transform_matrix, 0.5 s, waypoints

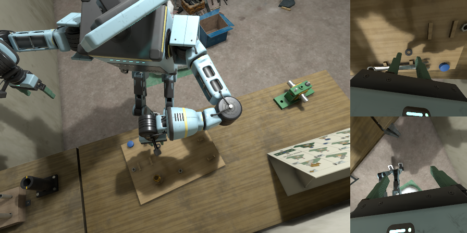R 353 -356 247, 0 0 -100, 0 -100 0, 110. L 448 158 63, 0 1 -100, 26 -96 0, 37. Base. Camera 705 358 973, -40 -14 -91, -16 98 -8
right matrix: 1.000 -0.002 0.004 0.353 -0.002 -1.000 0.000 -0.356 0.004 0.000 -1.000 0.247; gripper: 0.110
left matrix: 0.965 0.263 0.005 0.448 0.263 -0.965 0.006 0.158 0.006 -0.005 -1.000 0.063; gripper: 0.037
base: 0.000 0.000 0.000

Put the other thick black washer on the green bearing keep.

right matrix: 1.000 -0.002 0.005 0.353 -0.002 -1.000 0.001 -0.356 0.005 -0.001 -1.000 0.247
left matrix: 0.965 0.264 0.006 0.448 0.264 -0.965 0.005 0.158 0.007 -0.003 -1.000 0.024
